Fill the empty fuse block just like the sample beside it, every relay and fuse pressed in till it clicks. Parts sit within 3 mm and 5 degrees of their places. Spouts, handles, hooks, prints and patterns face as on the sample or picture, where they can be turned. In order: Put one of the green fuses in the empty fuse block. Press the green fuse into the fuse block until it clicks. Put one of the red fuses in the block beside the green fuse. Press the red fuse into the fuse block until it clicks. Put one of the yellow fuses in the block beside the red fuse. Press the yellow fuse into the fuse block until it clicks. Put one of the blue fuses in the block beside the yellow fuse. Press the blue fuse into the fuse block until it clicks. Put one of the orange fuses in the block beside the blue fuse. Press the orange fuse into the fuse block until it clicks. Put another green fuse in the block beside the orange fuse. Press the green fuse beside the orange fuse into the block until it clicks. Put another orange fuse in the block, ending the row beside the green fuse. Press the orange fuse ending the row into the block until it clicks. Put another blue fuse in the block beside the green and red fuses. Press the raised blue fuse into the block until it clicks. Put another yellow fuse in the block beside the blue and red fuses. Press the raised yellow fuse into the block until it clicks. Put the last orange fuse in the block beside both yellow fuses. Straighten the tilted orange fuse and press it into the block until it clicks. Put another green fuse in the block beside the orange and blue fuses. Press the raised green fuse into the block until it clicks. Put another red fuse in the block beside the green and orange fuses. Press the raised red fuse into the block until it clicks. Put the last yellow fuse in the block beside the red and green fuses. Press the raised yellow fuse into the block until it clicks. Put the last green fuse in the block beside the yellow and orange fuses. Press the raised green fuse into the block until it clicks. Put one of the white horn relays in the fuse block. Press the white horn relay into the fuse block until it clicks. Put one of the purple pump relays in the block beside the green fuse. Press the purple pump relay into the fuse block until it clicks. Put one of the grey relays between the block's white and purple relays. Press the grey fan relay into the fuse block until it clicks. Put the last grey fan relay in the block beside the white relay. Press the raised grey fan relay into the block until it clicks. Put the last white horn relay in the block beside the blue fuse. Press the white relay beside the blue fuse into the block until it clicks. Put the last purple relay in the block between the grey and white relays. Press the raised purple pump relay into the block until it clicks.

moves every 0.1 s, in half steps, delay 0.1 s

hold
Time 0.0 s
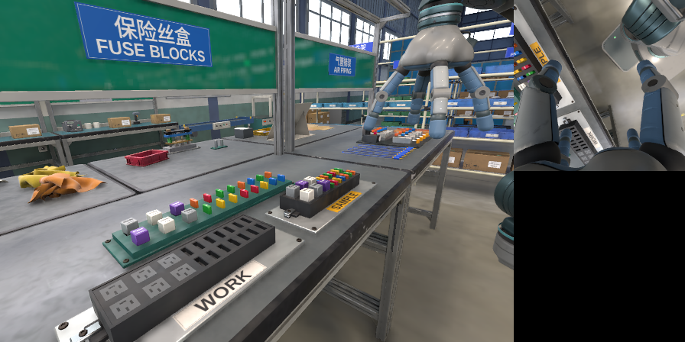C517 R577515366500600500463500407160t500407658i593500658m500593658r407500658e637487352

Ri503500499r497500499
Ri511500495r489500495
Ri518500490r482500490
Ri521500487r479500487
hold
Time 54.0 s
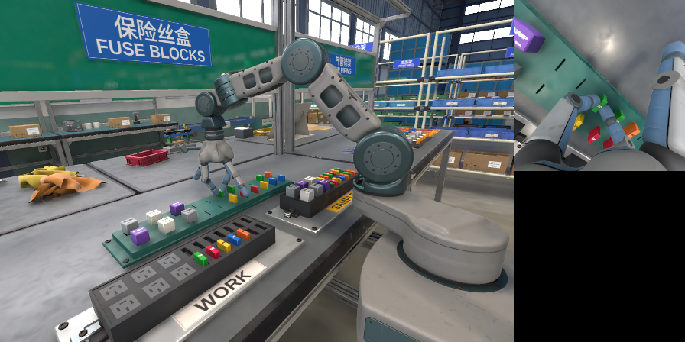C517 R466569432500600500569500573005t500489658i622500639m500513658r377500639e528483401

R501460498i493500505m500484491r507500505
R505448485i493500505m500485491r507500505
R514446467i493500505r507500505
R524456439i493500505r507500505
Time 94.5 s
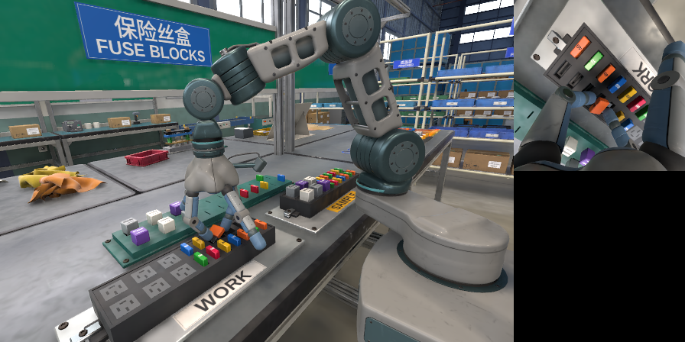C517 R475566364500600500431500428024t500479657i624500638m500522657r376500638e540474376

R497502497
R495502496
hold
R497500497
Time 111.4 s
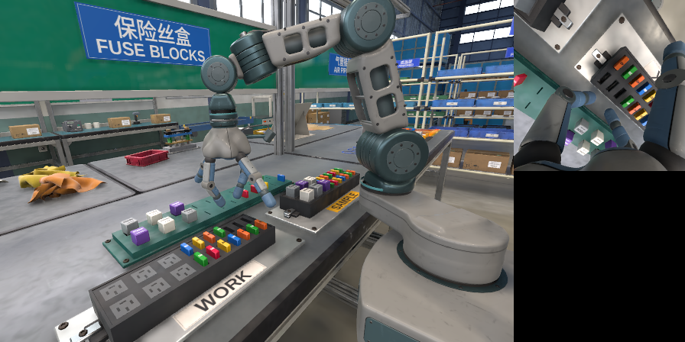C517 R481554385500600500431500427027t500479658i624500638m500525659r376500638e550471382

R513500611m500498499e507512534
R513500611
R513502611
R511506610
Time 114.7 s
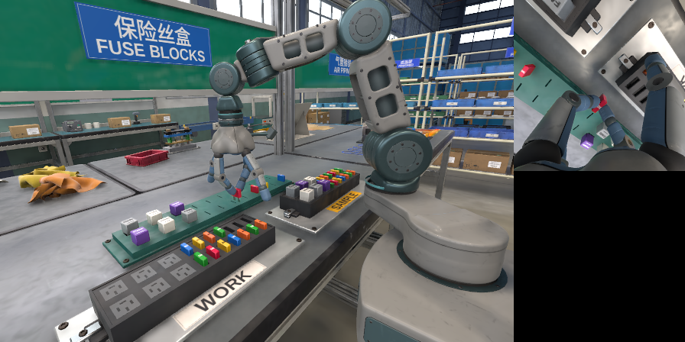C517 R483556394500600501431501428004t500488657i603500653m500511657r397500653e552471386

R489504400
R491510412
R496516441e488508487
R498520470
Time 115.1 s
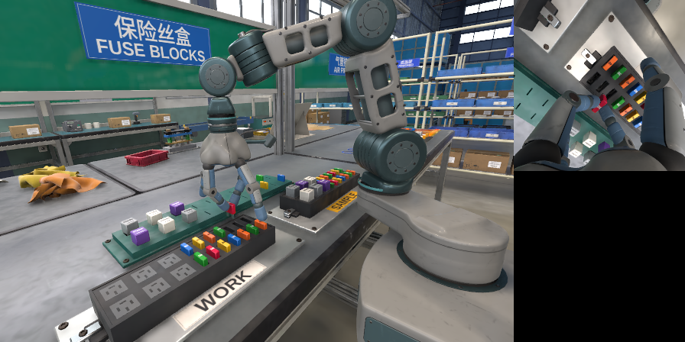C517 R481557374500600501431501428004t500488657i598500655m500511657r402500656e549470380

R502514490
R499506497
hold
hold
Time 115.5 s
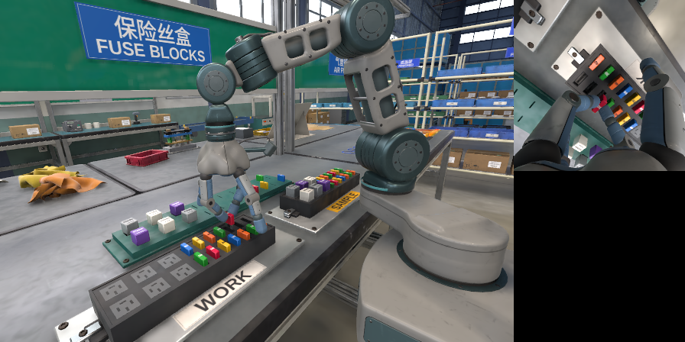C517 R480559369500600500431500427004t500488657i597500656m500511657r402500656e548471379

hold
hold
R500512500
R500526500500498500500
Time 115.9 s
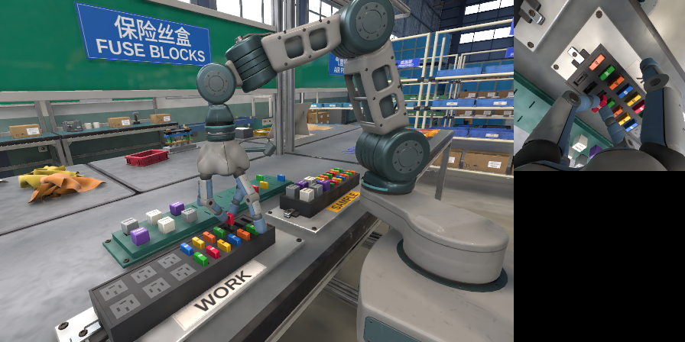C517 R480560370500600500431500427004t500488657i597500656m500511657r402500656e548472379

R498530499
R500526500
R502516501
hold
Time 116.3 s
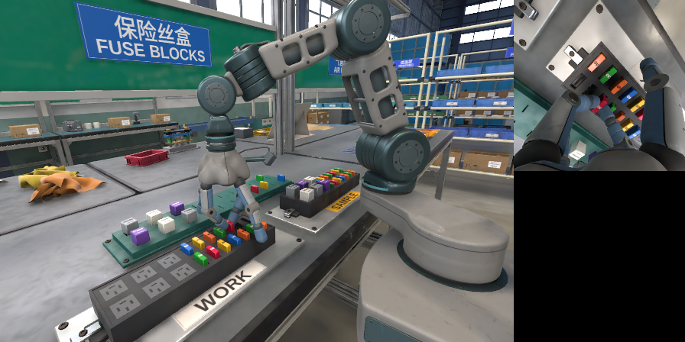C517 R480565369500600500432500427004t500488657i597500656m500511657r402500656e546472379

R500506500
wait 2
R500502500500500500500t500504498m500492496
R500500500t500501500m500501500
R500498500t500498500m500502500
R500496500t500496500m500504500
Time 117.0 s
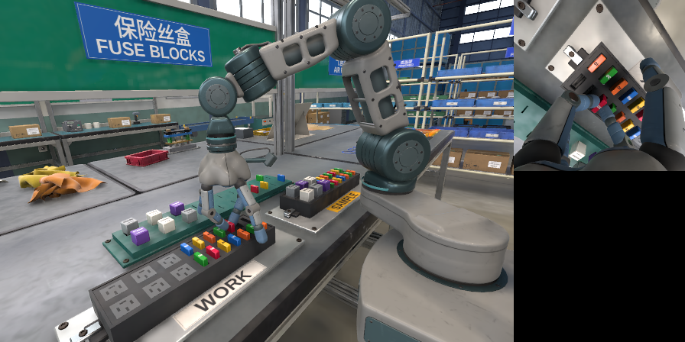C517 R480565370500600500432500427005t500487657i597500656m500512657r402500656e546472379

R500486500t500492500i508500496m500509500r493500496
R503478503t500492500i517500490m500511500r485500491
R514478516t500496500i518500489m500508500r485500491
R523484525500502500500i517500489m500503500r486500490
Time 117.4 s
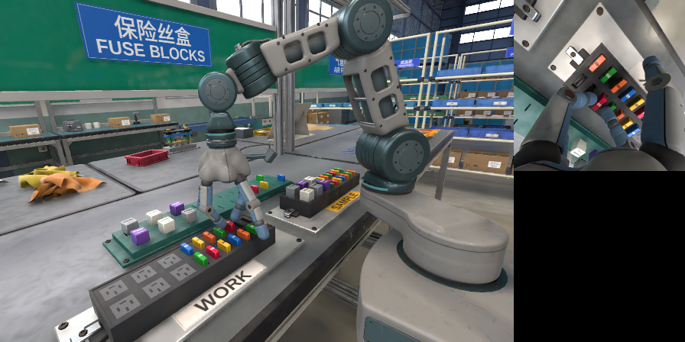C517 R480562370500600500432500427021t500480657i605500652m500519657r396500652e548472379

R518496519i511500491m500499500r488500491
R508506507i507500494m500499500r490500492
R500516500i504500497
R500522500r496500497
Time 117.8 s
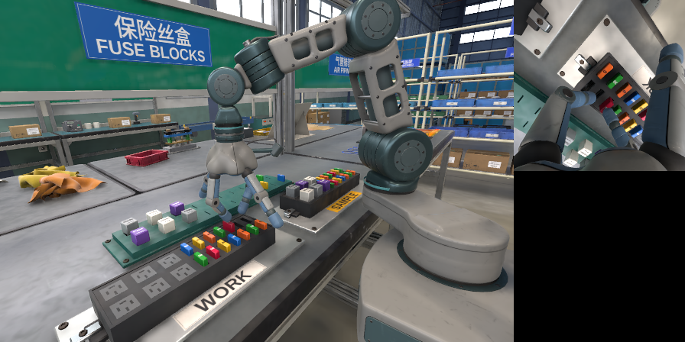C517 R484561373500600500431500427023t500479657i622500640m500521657r379500640e551471381

R501526503
R503530503i501500499m500503502
R505528504m500504504
R503520503m500507505
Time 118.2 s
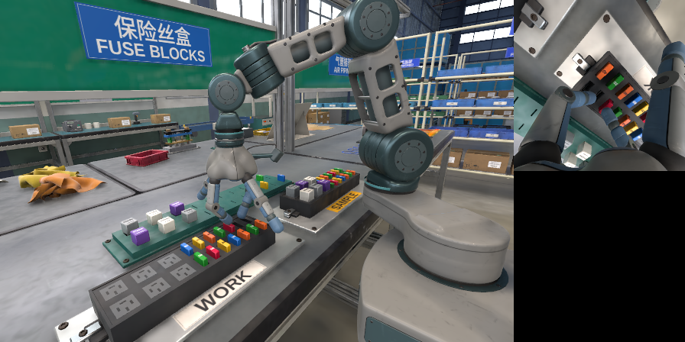C517 R483564373498600499432499427019t500479657i623500639m500517654r376500638e550471381

Rm500508506
Rm500510507
Rm500511507
R504508506m500513508
R506488506m500514508
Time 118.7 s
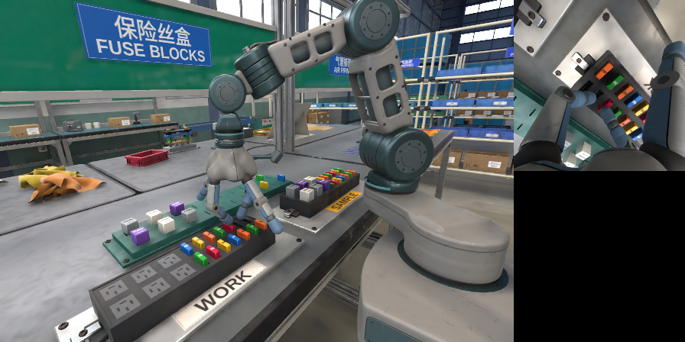C517 R483564373498600499431498427018t500479657i624500638m500516655r376500638e551471381

R506470519m500514507
R510458542501500498500
R517462572499500497500m500497498
R523476595m500493496
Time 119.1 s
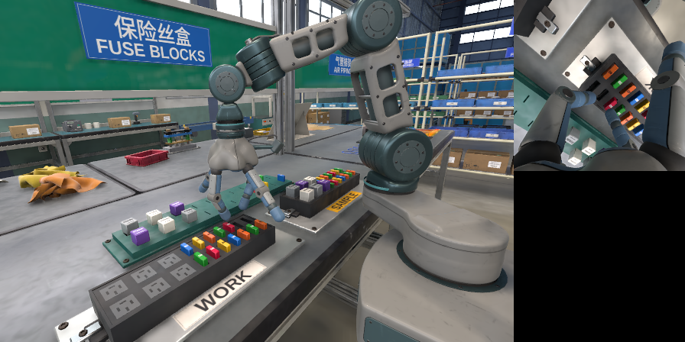C517 R485557379500600499431499427032t500479657i624500638m500530662r376500638e555470383

R525490607499500497500m500493496
R528498610498500495500
R526500609m500498499
R526500611497502497500
